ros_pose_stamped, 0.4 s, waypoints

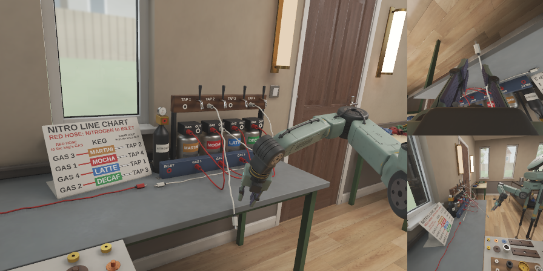R 652 140 839, 48 -17 -86, 57 81 16, 29. Base. Camera 18 704 1271, 83 -49 -25, -50 -87 5
pose: {position: {x: 0.6517, y: 0.1404, z: 0.8389}, orientation: {x: 0.311, y: 0.914, z: -0.003, w: 0.262}}
gripper: {position: 0.0292}
base: {forward: 0.0000, left: 0.0000, turn_left: 0.000}

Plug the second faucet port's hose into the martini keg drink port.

pose: {position: {x: 0.6996, y: 0.1332, z: 0.7394}, orientation: {x: 0.171, y: 0.919, z: -0.036, w: 0.353}}
